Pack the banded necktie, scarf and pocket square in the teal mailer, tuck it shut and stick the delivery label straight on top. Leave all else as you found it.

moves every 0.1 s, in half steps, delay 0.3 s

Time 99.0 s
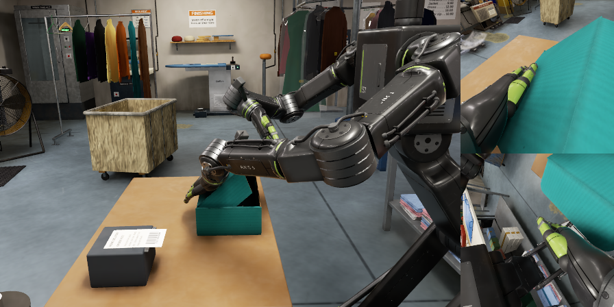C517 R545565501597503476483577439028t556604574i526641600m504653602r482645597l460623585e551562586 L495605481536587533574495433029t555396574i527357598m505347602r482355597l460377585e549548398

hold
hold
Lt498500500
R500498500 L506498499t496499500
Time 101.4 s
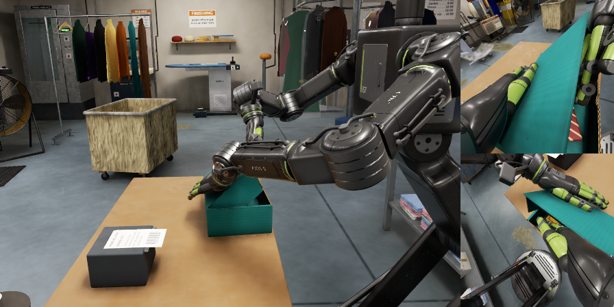C517 R534582497574561471436550442028t556604574i526642600m504652603r482645597l460623585e552560590 L497606481522591534574507433029t557396574i527357597m505347602r482355597l460377585e553548393

R525510499499500522500m501504496 L506532501497502526500
R522508501500500520500m501503496 L504532499495502525500t500501503
R512504501m501504495 L504528499494502517500t499501503
hold
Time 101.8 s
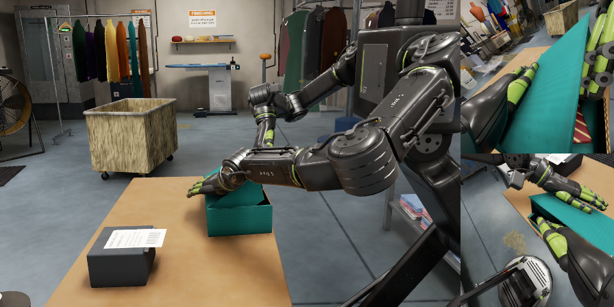C517 R538585497564571471429541442028t556604574i526642599m504652603r482645598l460623585e556561593 L496609481509593535572518433030t559397574i527357597m505347602r482355597l460377585e555549392

Rm501504495 Lt501502503
Rm501504494 Lt501502503
Rr501502498 L507522497496500501500
R498496500 L505524497495500505500t500502503
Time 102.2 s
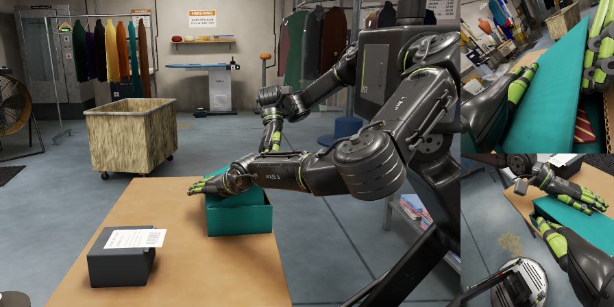C517 R541587497560575472427537442028t556604574i526642599m504653603r482644599l460623585e558562594 L495610481500594534569525432030t558397574i527357597m505347602r482355597l460377585e557551391

R500496500r501502498 L504526499496500509500
R504496501r500502497 L502530498497500516500t499501502
R510494502r500501498 L500534498495500523500t498501502
R518488504 L498538498494500529500
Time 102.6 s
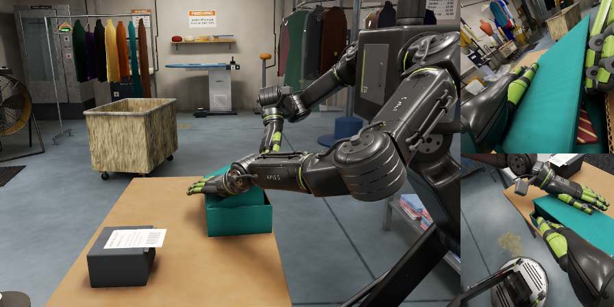C517 R542587497560575472427537442028t556604574i526642599m504652604r483645597l460623585e558562595 L494610481496594534569527433030t558397575i527357597m505347602r482355597l460377585e557552391

R525482507499500506500 L497538497493500531500t498500502
R526464522496494511500 L495534497494500527500t498500502
R523450536494486517500m500505494 L493524496497500524500
R508452547495476525500m499499502r500500501 L494516499498500518500t499501502
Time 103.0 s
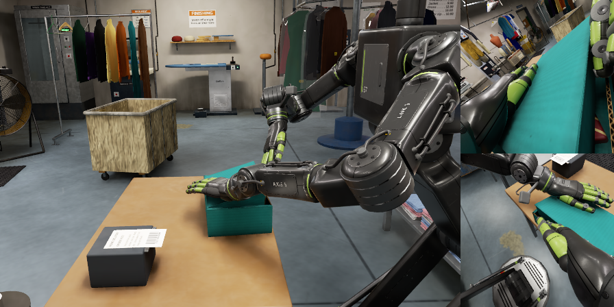C517 R546586498560575472427536441028t556604574i526642599m505653602r483643599l460623585e560562596 L492613481480592533563539432030t555396575i527357597m505347602r482355597l460377585e562558391

R481462551495466534500m499497504 L497512497497498512500t500501501
R439478548499464535500 L498512498
R403490545502468531500m500498503r500499501 L498512498496500501500
R389504542504468528500 L488512499
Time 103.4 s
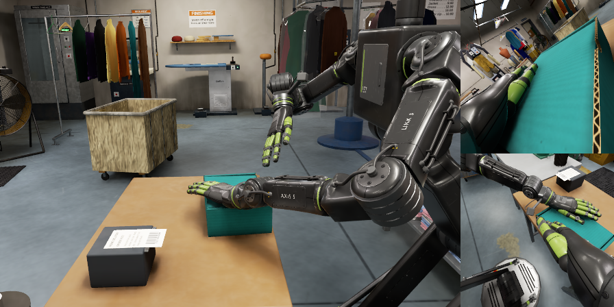C517 R546577507549584478433520428030t556604574i526642599m505655599r483646596l460623585e563555605 L490615481468588534557547432030t555396575i527356597m505347602r482355597l460377585e566563393

R385514541506466530500 L475512501496502501500t500501501
R387522541507464532500 L465512503496504501500
R389524542507464534500 L461512502496504499500
R389524540505462536500 L459514501498504500500t496500502
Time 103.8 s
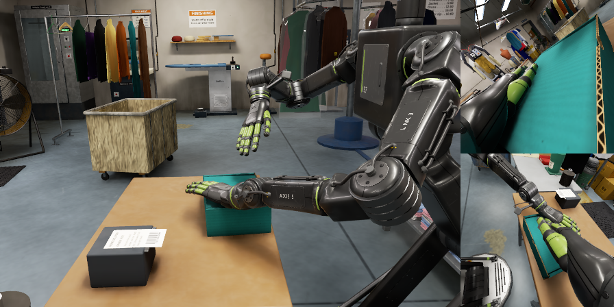C517 R522578517534594490450509414029t556604574i526642599m504654602r483645597l460623585e558551604 L488615481468588534556546432030t556397574i527357597m505347602r482355597l460377585e563561394

R389522540505460536500 L459514501498504500500
R391520542503460535500 L457514499496504501500
R395520543503462535500 L460514497496504501500
R408516540501468533500 L464514496496504499500t498500502
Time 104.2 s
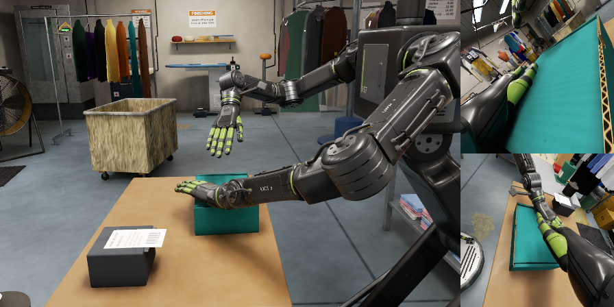C517 R497583526511599500474503403029t556604574i526642599m505653602r483645597l460623585e551550598 L480615483469588535554547430030t555397574i527357597m505347602r482355597l460377585e550550398

R421512534502472527500 L470512496
R445508527502480519500 L480500496t497500502
R466504517501488513500 L493486494t498500502
R486500507 L499472496498500502500
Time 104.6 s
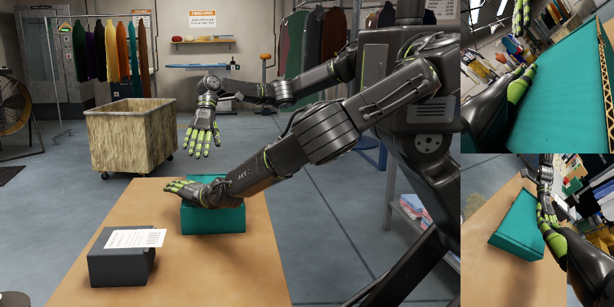C517 R476588534489599501499500400029t556604574i526642599m505653602r483645597l460623585e545548591 L472615483471589536552546428030t555396574i527357597m505347602r482355597l460377585e541539405

R498496502 L499456494500498502500t501500500
L495442474497488497500t502500499
L489436448495478493500
L484438423496468491500t501500499
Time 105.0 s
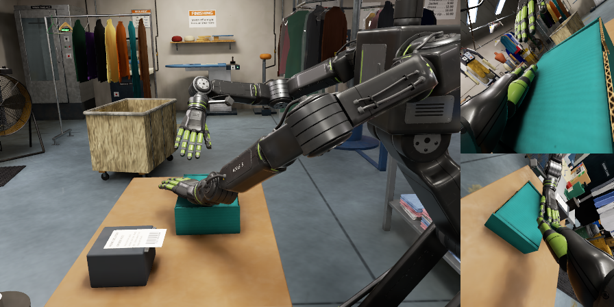C517 R470588536484599500504501400029t556604574i526642599m505653602r483645597l460623585e543548589 L470610482470589534552545427030t554396576i527357597m505347602r482355597l460377585e541536403

L484444403498460489500
Ri500501498 L488446393501458494500
L492440396502456500500
Ri500502497 L495442399503452505500
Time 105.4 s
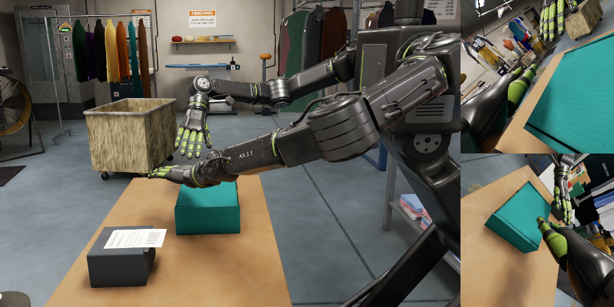C517 R471588537483599500504501400029t556604574i526642599m505653602r483645597l460623585e543548589 L467598466470592525570539440030t555396575i527357597m505347602r482355597l460377585e551539390

Ri500503497 L499446402504450509500e554522467
L500448404503448513500
Ri501503497 L502452413503450515500
Ri501502497 L508460426501458513500
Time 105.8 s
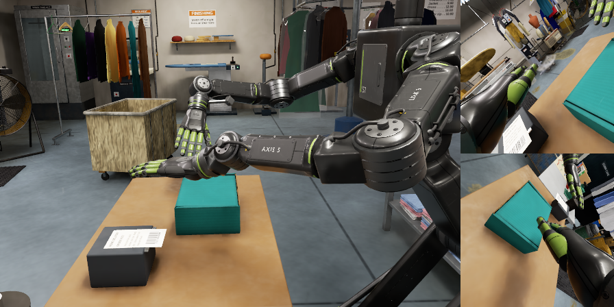C517 R471588536483599500504501400029t556604574i526642600m505653602r483645597l460623585e543548589 L466586443460591515585542469030t556396575i527357597m505347602r482355597l460377585e565544380

L509468440501466513500
L507478459500474508500
Ri500501498 L506488473499482504500
Ri500501498 L505492487
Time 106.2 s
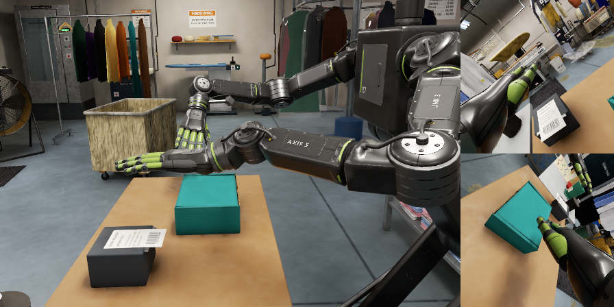C517 R471588536483599500504501400029t556604574i527643598m505653602r483645597l460623585e543548589 L466577426448586502586552498030t556396575i527357597m505347602r482355597l460377585e573548377

Ri500501498
L502498502500500500500
hold
hold
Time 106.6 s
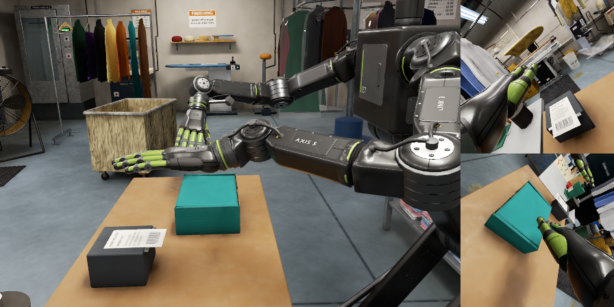C517 R471588536483599500504501400028t556604574i527641600m505653602r483645597l460623585e543548589 L467575422447585497585553505030t556396575i527357597m505347602r482355597l460377585e574548376

Lt510508504i498504505m499507507r500502502
Lt523532520i494516515m499545524r501520515l501508508
Lt514562538i491524520m500591509r504571520l506542520
Lt480586545i491531520m502596471r507598486l515576502
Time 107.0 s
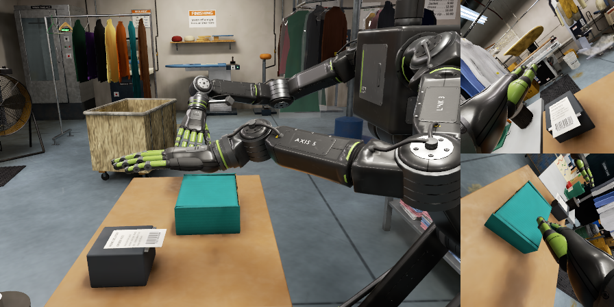C517 R471588536483599500504501400028t556604574i527641600m505653602r483645597l460623585e543548589 L467575422447585497585553505030t557398575i526357598m504348603r482355598l460377585e574549376

Lt441587531i494524513m503563450r507579452l516571472
Lt449557513l506543460
Lt466530499
Lt487511497m500500496r500500493l504501491
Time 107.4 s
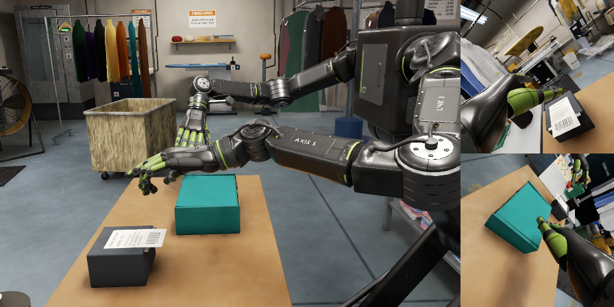C517 R471588536483599500504501400028t556604574i527641600m505653602r483645597l460623585e543548589 L467575422447585497585553505046t551482624i516389621m505453590r489455592l472450591e574549376

Lt493505498l502500495
Ll501499496
hold
L504498501t500489502i500510502
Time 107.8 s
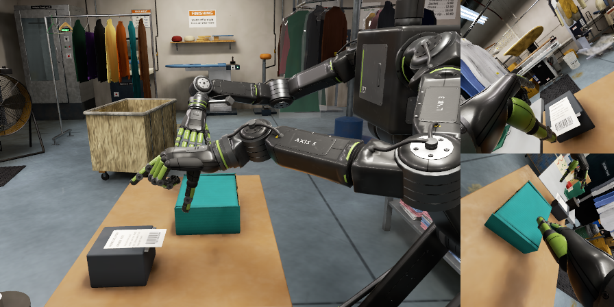C517 R471588536483599500504501400028t556604574i527641600m505653602r483645597l460623585e543548589 L467575422447585497585553505072t516512623i515394624m506456575r490460566l478462563e574549376

L504504501499500504500t500483502i500518502
L506512501498500508500t500484501
L507522504500500510500t500489500i500512500
L509528504499500514500t500490500i500511500e515524507
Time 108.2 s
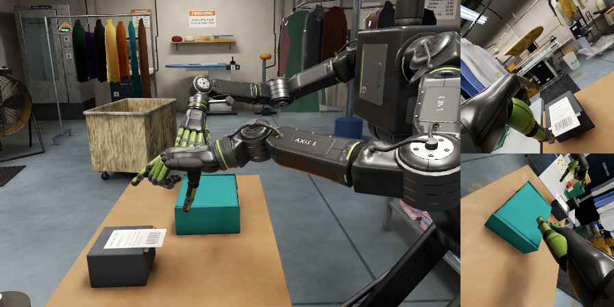C517 R471588536483599500504501400028t556604574i527641600m505653602r483645597l460623585e543548589 L467576422446584497584554505059t515503625i515404625m506456575r490460566l478461560e574549376

L509530504499500516500t500486500i500511500
L507530504501500516500t500488500i500511500
L508530502501500516500t500490500i500511500
L508528502499498516500t500492500i500506500
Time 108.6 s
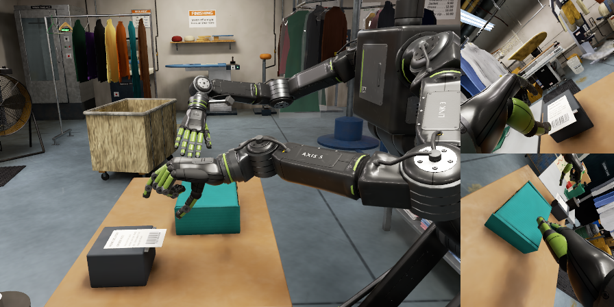C517 R471588536483599500504501400028t556604574i527641600m505653602r483645597l460623585e543547589 L468581423438579497579562504035t515488625i515420626m506456575r490460566l478461560e578554378

L508526502499498514500t500498500i500504500
L508526502499500514500t500497500
L508526502499500516500t500497499i500506499m500500499l501500499
L508528502501500516500t500499500i500502500
